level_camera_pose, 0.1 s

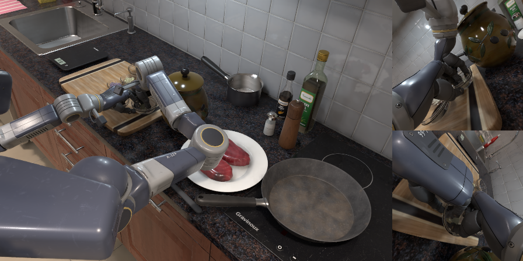R -157 711 997, 17 98 11, -55 0 84, 17, tips 15 25 124, 15 70 125, 6 43 74, -10 40 66, -21 39 60. L -189 706 969, 45 79 42, -57 62 -55, 2, tips 15 -38 125, 24 -54 125, 7 -54 126, -10 -41 61, -21 -40 55. Camera 754, 2 64 77, 100 -3 0
R461678499517598511445500584017t500500500i500500500m500500500r500500500l500500500 L453676492545579542443562445002t500500500i500500500m500500500r500500500l500500500

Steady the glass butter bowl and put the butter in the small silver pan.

R461679499517598511445500584002t501504500i500496500 L453676492545579542443562445000t500495499i499501500m499503498r500500501
